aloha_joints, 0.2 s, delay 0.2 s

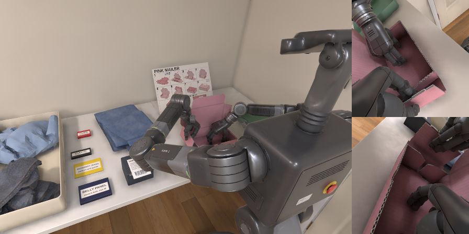R joints 61 41 -79 91 88 -50 -38, 458 -106 17, 1 -1 -100, 20 98 -1, 54, tips 15 15 124, 24 86 125, 6 81 124, -10 41 65, -21 40 58. L joints 60 26 -59 89 74 -86 -37, 461 80 93, 0 26 -97, -1 97 26, 0, tips 16 -37 124, 24 -50 125, 9 -50 125, -10 -43 56, -22 -42 51. Torso joints 317. Base. Camera -254 503 791, 74 -36 -57, -41 -91 5
[1.041, 0.454, -1.027, 1.558, 1.293, -1.503, -0.638, 0.00, 0.016, -0.037, 0.124, 0.024, -0.050, 0.125, 0.009, -0.050, 0.125, -0.010, -0.043, 0.056, -0.022, -0.042, 0.051, 1.058, 0.716, -1.370, 1.588, 1.537, -0.878, -0.667, 0.56, 0.015, 0.015, 0.124, 0.024, 0.086, 0.125, 0.006, 0.081, 0.124, -0.010, 0.041, 0.065, -0.021, 0.040, 0.058, 0.317, 0.000, 0.000, 0.000]

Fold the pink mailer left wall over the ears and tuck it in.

[1.009, 0.492, -0.997, 1.565, 1.323, -1.467, -0.683, 0.00, 0.017, -0.056, 0.117, 0.021, -0.044, 0.123, 0.005, -0.037, 0.118, -0.010, -0.044, 0.055, -0.022, -0.042, 0.051, 1.048, 0.712, -1.383, 1.573, 1.527, -0.880, -0.672, 0.60, 0.015, 0.010, 0.125, 0.024, 0.084, 0.125, 0.006, 0.084, 0.125, -0.010, 0.041, 0.065, -0.021, 0.040, 0.057, 0.316, 0.000, 0.000, 0.000]
